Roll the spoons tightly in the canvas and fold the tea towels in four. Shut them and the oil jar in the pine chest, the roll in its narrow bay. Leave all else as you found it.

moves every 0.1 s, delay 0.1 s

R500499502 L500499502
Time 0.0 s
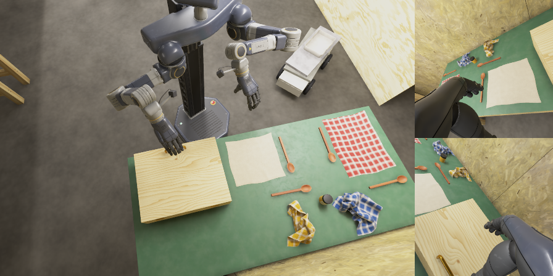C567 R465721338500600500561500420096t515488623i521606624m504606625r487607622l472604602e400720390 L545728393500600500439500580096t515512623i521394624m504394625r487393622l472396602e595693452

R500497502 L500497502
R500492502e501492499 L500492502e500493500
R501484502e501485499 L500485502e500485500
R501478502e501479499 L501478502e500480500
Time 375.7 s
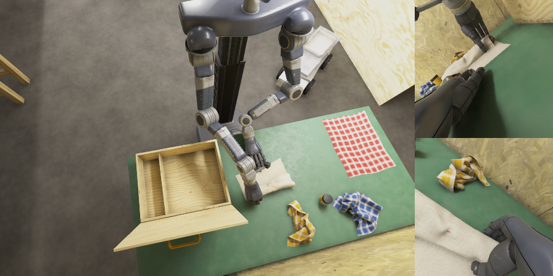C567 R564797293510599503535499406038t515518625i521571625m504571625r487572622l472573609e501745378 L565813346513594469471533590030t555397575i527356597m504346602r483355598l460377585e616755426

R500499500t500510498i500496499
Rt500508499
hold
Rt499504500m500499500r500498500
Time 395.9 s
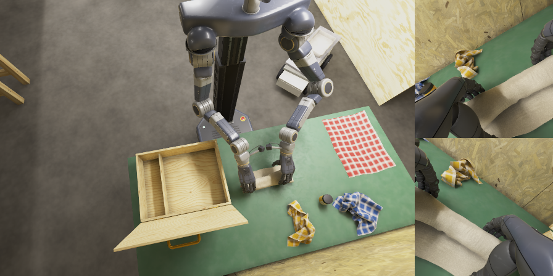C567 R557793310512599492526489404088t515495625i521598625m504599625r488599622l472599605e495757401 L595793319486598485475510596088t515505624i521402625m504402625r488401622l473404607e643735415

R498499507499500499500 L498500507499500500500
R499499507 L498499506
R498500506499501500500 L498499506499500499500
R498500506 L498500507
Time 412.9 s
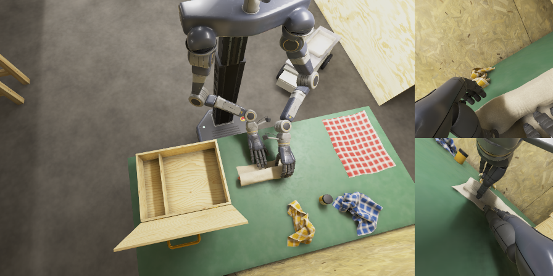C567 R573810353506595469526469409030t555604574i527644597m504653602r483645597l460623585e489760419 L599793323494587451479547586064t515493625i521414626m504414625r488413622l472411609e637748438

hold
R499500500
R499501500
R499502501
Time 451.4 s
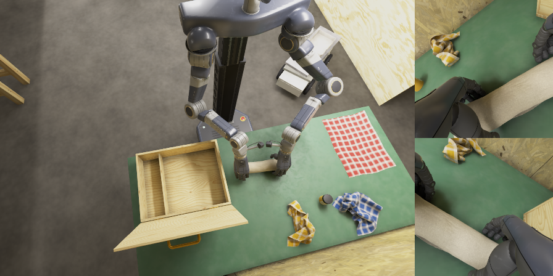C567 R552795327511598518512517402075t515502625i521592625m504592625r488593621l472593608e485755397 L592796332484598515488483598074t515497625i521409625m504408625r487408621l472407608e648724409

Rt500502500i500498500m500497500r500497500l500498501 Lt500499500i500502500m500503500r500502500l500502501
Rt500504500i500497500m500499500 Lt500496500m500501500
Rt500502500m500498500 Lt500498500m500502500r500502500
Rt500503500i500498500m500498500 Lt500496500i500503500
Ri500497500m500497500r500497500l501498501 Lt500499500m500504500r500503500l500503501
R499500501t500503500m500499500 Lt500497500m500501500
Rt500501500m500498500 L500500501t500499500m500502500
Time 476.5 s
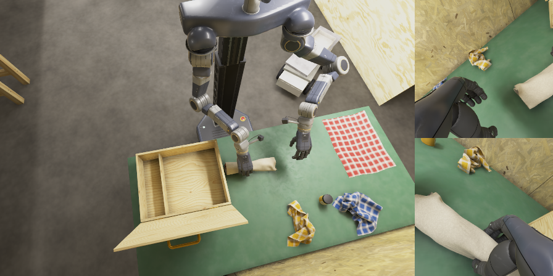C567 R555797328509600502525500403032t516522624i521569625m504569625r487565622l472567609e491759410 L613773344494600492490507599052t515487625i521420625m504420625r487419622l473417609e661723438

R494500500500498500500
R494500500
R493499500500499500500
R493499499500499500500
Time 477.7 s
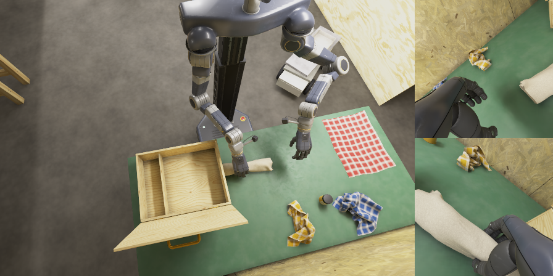C567 R549797327508600503529500404032t516522624i521569625m504569625r487565622l472567609e490760413 L613773344494600492490507599052t515487625i521420625m504420625r487419622l473417609e661723438

hold
Rt499503500i500498500m500499500
Rt500509499i500495499m500498500
Rt500515497i500492498m500496499r500499500l500499500
Rt501516496i500490498m500495499r500498500l500498500
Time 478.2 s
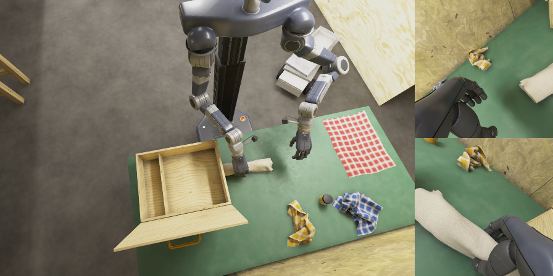C567 R549797327508600503529500404027t516525624i521568625m504568625r487565622l472567609e490760413 L613773344494600492490507599052t515487625i521420625m504420625r487419622l473417609e661723438

Rt501514496i500490498m500495499r500497500l500497500
hold
Ri499491498m500497500r500497500l500497500
R499500501t500509498i499491498
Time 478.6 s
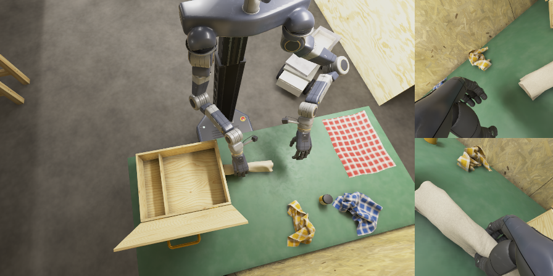C567 R549797327508600503529500404016t517533622i521565625m504563624r487562622l472564609e490760413 L613773344494600492490507599052t515487625i521420625m504420625r487419622l473417609e661723438

Rt500509498m500498500r500498500
Rt500510498i500491498r500498500l501498500
Rt500510497i500491498m500497499r500497500l501497500
hold
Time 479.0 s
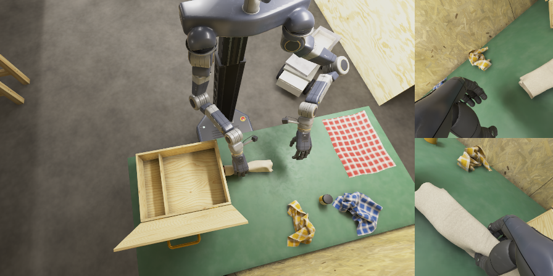C567 R549797327508600503529500404014t517534623i521564625m504562624r487560622l472563610e490760413 L613773344494600492490507599052t515487625i521420625m504420625r487419622l473417609e661723438

Rt499511497i500490498m500497500
Rr500498500l500498499
Rm500497500l500497499
Rt499512497i499489497m500497499r500498500
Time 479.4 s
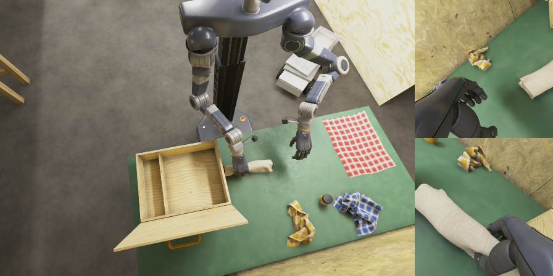C567 R549797327508600503529500404012t517534623i521564626m504560625r487558622l473560609e490760413 L613773344494600492490507599052t515487625i521420625m504420625r487419622l473417609e661723438

Rt499512496i499488497m500497499l500498500
Rt499513496m500497499r500498500l500498500
Rm500497499l500497500
Ri500488496m500497499
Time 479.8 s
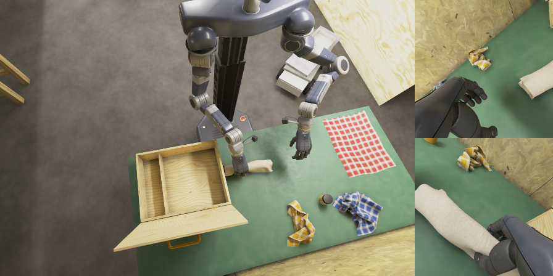C567 R549797327508600503529500404012t517534623i521563626m504559624r487556622l472559609e490760413 L613773344494600492490507599052t515487625i521420625m504420625r487419622l473417609e661723438

Rt499514496m500497499r500498499
hold
hold
hold
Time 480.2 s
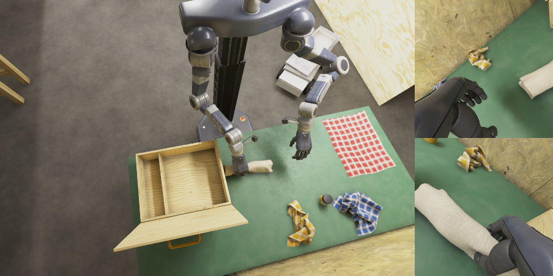C567 R549797327508600503529500404011t517533624i521562626m504558624r487555622l472559610e490760413 L613773344494600492490507599052t515487625i521420625m504420625r487419622l473417609e661723438

R501497501t499513496i499489497
R502495502500500501500t499512496i499490497
R503492502t499511497
R504489501501500502500t499510497l501497500
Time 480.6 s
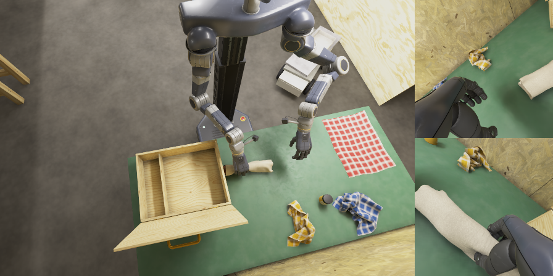C567 R550795328508600503529500404011t517533624i521562626m504558624r487555621l472558609e490760412 L613773344494600492490507599052t515487625i521420625m504420625r487419622l473417609e661723438

R504488501502500502500i500491498m500499500
R504487502502500502500t499509498i500492498
R503487502502500502500e498496485
R502487501502499502500t499508498r500499500e497496484
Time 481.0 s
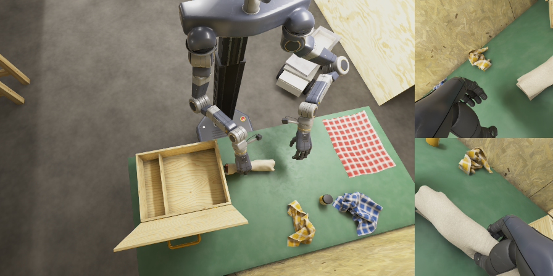C567 R552790328504600506529504404012t517533624i521561626m504558624r487555621l472557610e490758406 L613773344494600492490507599052t515487625i521420625m504420625r487419622l473417609e661723438

R501488501502499502500t499506498i500493498
R502488501502499502500t499505499i500494499r500499500
R502490501502499501500t499504499i500495499
R501492500t499503500m500500501
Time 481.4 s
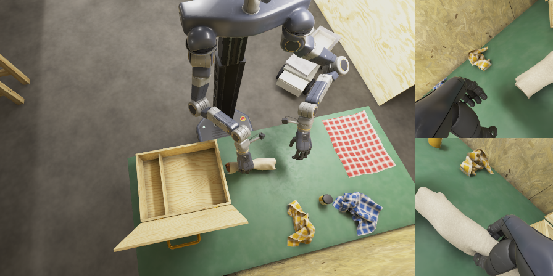C567 R553786328501600509530508405013t517531625i521561626m504557624r487554621l472557610e490757400 L613773344494600492490507599052t515487625i521420625m504420625r487419622l473417609e661723438

R499495500501500501500i500496499r501499500l500498499
R499498501
R499500501500500500500i500496499r500498500l500498500
Rt499505499m500499500
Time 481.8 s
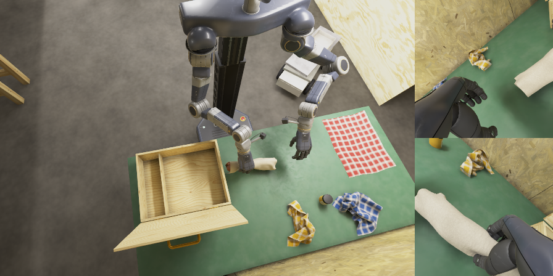C567 R553785328500600510530509405014t516530625i521560626m504557625r488553621l472556609e490756399 L613773344494600492490507599052t515487625i521420625m504420625r487419622l473417609e661723438

R499499501l501498500
hold
hold
hold
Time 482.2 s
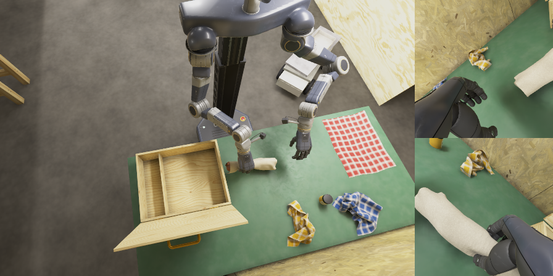C567 R553785328501600509530509405013t516530625i521560626m504557625r487552622l472555610e490757399 L613773344494600492490507599052t515487625i521420625m504420625r487419622l473417609e661723438

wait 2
Ri500495499
Rt499510497i500493498m500499499
Rt500515496i499490497m501497499
Rt500518494i499489496m501496498
hold
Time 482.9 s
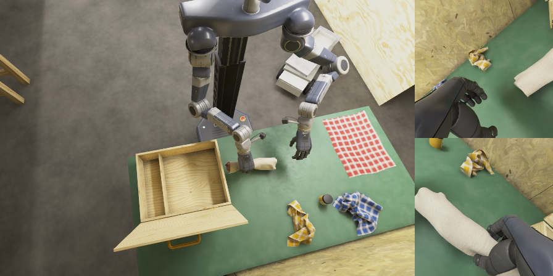C567 R553785328501600509530509405011t517531625i521560626m504556625r487552622l472555610e490757399 L613773344494600492490507599052t515487625i521420625m504420625r487419622l473417609e661723438

Rt500517495l500498499
hold
hold
hold
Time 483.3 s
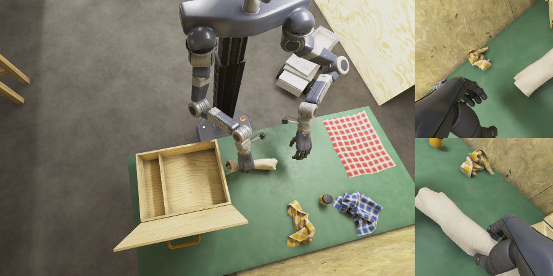C567 R553785328501600510530509405011t517532625i521560626m504556625r487552622l472554609e490757399 L613773344494600492490507599052t515487625i521420625m504420625r487419622l473417609e661723438

hold
hold
hold
R499492501
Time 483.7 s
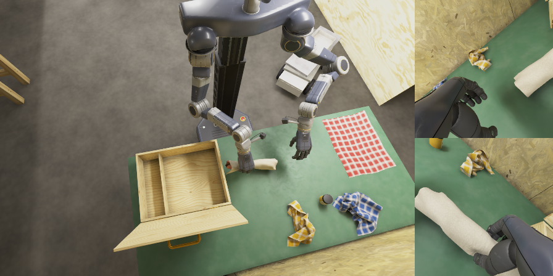C567 R553785328501600510530509405011t517532625i521560626m504556625r487552622l472553609e490757399 L613773344494600492490507599052t515487625i521420625m504420625r487419622l473417609e661723438

R498484502500501499500
R497474502500502498500
R496469502500502498500
R494467501500502498500
